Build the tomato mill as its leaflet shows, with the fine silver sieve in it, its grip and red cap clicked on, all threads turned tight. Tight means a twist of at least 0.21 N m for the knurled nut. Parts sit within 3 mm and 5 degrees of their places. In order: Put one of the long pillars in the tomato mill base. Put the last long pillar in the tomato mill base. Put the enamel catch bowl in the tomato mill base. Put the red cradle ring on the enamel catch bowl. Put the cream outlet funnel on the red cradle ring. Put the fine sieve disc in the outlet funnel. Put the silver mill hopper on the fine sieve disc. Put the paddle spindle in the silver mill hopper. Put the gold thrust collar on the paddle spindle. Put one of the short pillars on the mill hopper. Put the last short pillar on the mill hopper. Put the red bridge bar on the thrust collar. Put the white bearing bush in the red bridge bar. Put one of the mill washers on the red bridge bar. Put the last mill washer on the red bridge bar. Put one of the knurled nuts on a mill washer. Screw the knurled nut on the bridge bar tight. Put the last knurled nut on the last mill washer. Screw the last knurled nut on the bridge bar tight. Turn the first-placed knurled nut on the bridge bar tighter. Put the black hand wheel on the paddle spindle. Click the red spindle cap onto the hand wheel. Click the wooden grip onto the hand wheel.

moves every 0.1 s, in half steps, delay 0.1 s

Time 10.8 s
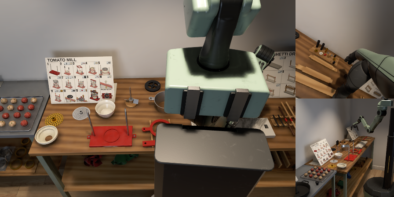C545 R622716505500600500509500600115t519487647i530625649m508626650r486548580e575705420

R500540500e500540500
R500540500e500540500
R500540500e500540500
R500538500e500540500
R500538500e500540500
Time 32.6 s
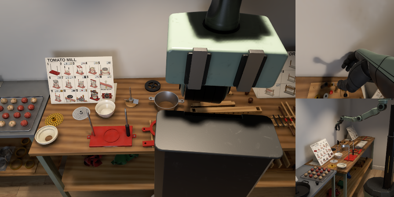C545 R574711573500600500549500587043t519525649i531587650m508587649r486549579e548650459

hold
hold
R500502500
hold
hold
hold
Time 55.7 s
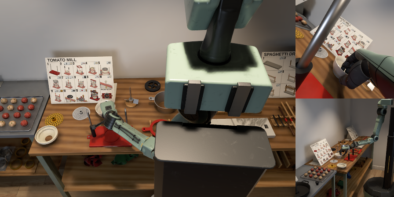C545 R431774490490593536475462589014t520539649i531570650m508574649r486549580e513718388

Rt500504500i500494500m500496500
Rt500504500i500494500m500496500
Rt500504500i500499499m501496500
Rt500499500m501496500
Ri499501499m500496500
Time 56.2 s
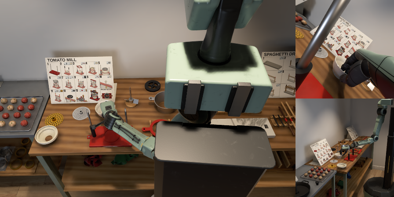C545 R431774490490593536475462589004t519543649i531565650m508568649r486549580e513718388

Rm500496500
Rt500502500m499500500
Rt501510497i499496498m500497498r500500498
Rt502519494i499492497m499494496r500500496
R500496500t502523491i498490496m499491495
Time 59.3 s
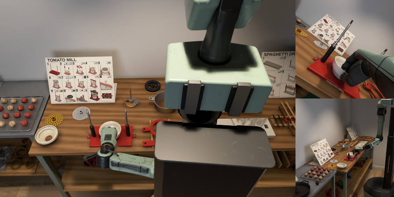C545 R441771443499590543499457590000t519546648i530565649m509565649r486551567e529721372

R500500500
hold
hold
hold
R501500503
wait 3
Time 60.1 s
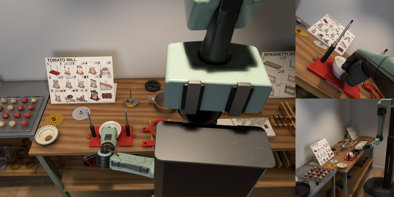C545 R441771444499590543499457590000t519546648i530565649m509565649r486551567e529721372

R500500500t501509497i499495498m499495498
Rt500499500i500499500m500499500
Ri500501500m500501500
hold
Rt500500499i500501500m500501500
Rt500499500i500501500m500501500
Rt500495500i500506500m500506500r500500501
Rt500490501i500511500m500511500r500498506
Rt500488500i500513500m500513500
Rt500492501r500499506
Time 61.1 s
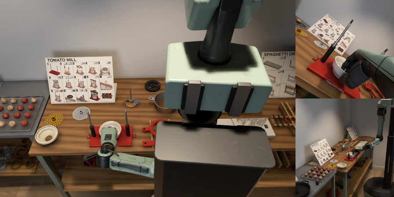C545 R441771444499590543499457590021t519536648i531576650m509576649r486549572e529721372

Rr500499507
Rm499501501r500499506
hold
Rr500500502
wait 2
R500476500t500498500i500502501m500502500
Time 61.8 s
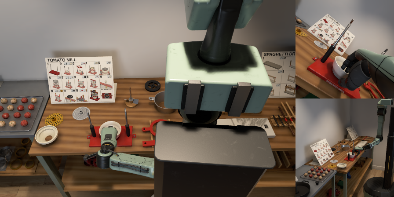C545 R441771444499590543499457590030t519532649i531581650m508580650r486548580e529721372

R501452503497500501500
R501440520494502500500i500502500
R501434539487504499500
R501428556481506499500
R503426568477506497500
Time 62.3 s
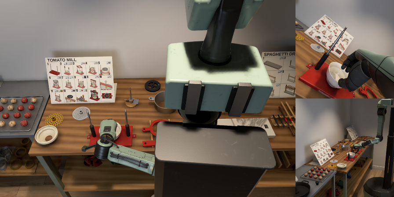C545 R441757449500593536501464593034t519530649i531583650m508582650r486548580e525721374

R514436572477502497500
R529456572480500496500
R549486571482496497500
R564510571484490498500
R574522569486488498500
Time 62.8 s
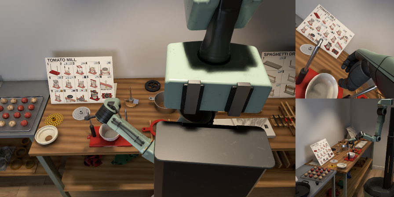C545 R449746469502599516499484599034t519530649i531583650m508582650r486548580e520720381

R578528564486486498500
R583536545488486497500
R589540525492488499500
R592542511494486500500
R595542506494486500500
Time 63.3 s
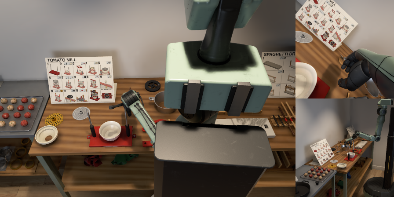C545 R473755481502600503486497599034t519530649i531583650m508582650r486548580e527721379

R594544508494486500500
R593544510492486499500
R592544507492486499500
R588542507494488500500
R569534504494490498500
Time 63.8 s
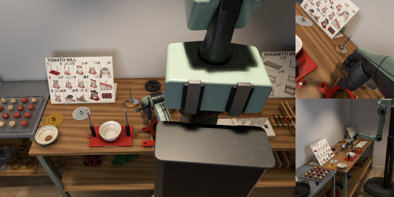C545 R496766482501600497473504596034t519530649i531583650m508582650r486548580e531721375

R549522502496494499500
R525510502
R508504501
R500500500501498498500
hold
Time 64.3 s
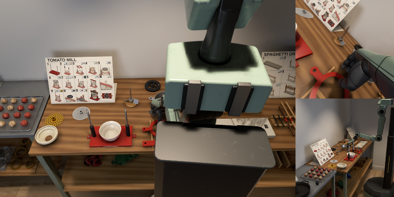C545 R508771483502600494468507594034t519530649i531583650m508582650r486548580e532721375

R500500500
hold
hold
hold
R500514500
R499530502
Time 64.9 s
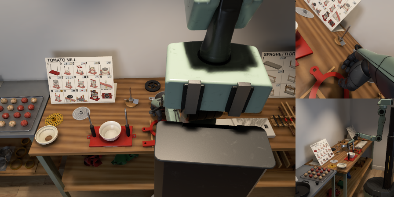C545 R508773483502600494467507594034t519530649i531583650m508582650r486548580e532721375

R499534502
R500528500500502500500
R500522500
R501516498500500500500
R500508500
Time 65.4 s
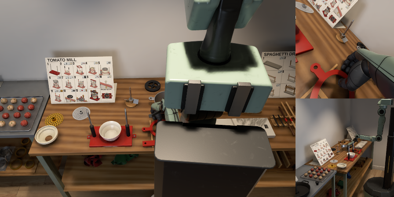C545 R508780483502600493468507594034t519530649i531583650m508582650r486548580e532721374

hold
R500500500
hold
Rt500503500i500499500m500498500
Rt500507500i500496500m500494500
hold
Rt500506500i500496500m500494500
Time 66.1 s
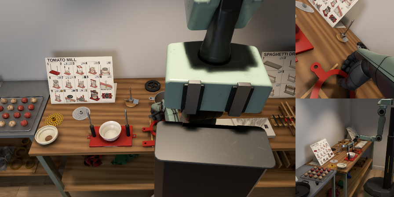C545 R508780483502600494468507594030t519532649i531582650m508580650r486548580e532721374

Rt500505500i500496500m500494500
Rt500505500i500496500m500494500
Rt500505500i500496500m500494500
Rt500505499i500496500m500494499
Rt500501499i500496500m500499499
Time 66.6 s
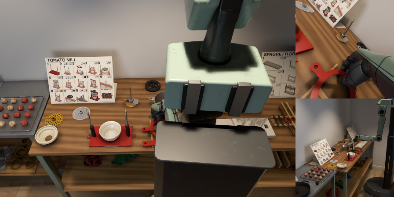C545 R508780483502600494468507594013t519541649i531575650m508571651r486548580e532721374

Ri500495500
Ri500495500
Rt501506499i500498500m500496499
Rt502518494i499494497m500491496r500500497
Rt503529489i498489495m499487494r500500496
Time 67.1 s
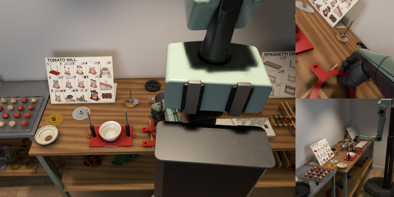C545 R508780483502600494468507594011t519540649i531571650m508570650r486548580e532721374

R500496500t504532487i497486494m499485493
R496480500t503530488r500500497
R488460504r500500497
R472438510r500500497
R455422514r500501497
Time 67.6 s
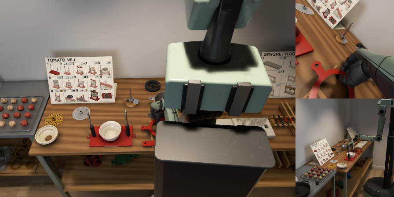C545 R506774483502600494468507594009t520542648i530571649m508569649r486549574e532721376

R446412517498502499500r500501497
R443412518
R443410518m499487494r500501497
R443410518
R443410518499502502500
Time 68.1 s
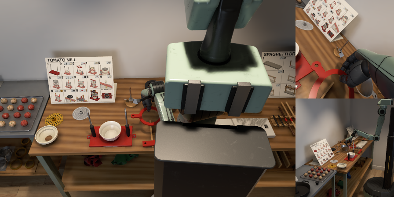C545 R491750488503600494469507595009t520542648i530571649m508569649r486550570e527720389

R441412517r500501498
R442412515
R441416513498500499500
R438428503498502499500
R435440491
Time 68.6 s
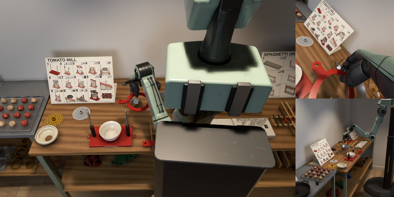C545 R476729492502600494470506595009t520542648i530571649m508569649r486551567e518715402

R429454478
R424468465500502500500
R420482453
R415492444
R414498441497502501500
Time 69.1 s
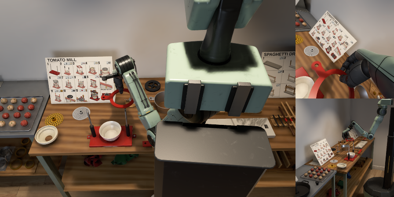C545 R453717483502600494472506596009t520542648i530571649m508569649r486551567e505711405

R419500444
R442506457
R469510476
R487508490
hold
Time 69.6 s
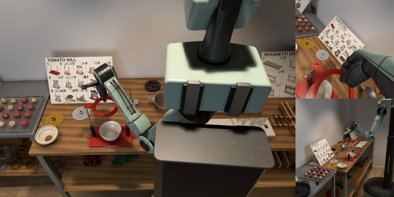C545 R437719472502600493473507596009t520542648i530571649m508569649r486551567e499711401

R500500500
hold
Rt502530487i498487495
hold
hold
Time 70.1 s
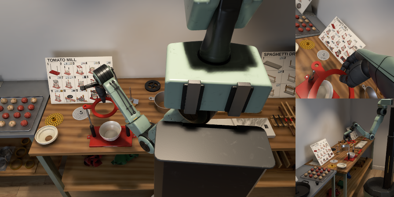C545 R437719472502600493473507596009t520542648i530571649m508569649r486551567e499711401

hold
hold
R500506500496496499500t501527489i498488495m499487494r500501500
R502514501494492498500t501526490i499488496m499488495
R502516501494494500500t500524491i499489496m499489495
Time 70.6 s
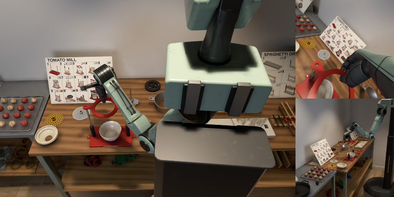C545 R437721472503600491470509595009t520542648i530571649m508569649r486552567e500711402

R502516501
R500516500500498500500t500523491i498490497
R500514500i498491497
R501508498m499489495
hold
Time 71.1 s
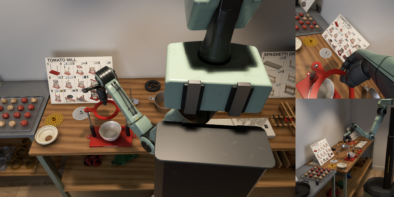C545 R437725472503599490468510594009t519542648i531571650m508570650r486552567e501712401

Rt500522492m500490495
hold
R500500500
R498510499
R498518499499500497500
R498512499
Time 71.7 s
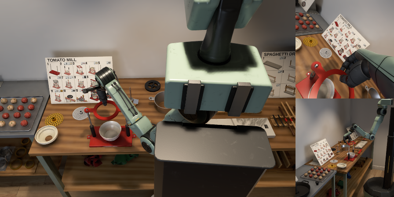C545 R437726472503599490468510594009t519542648i531571650m509570649r486552567e502712400

R497504501
R498502499
R500500496
R501500496
R503502497
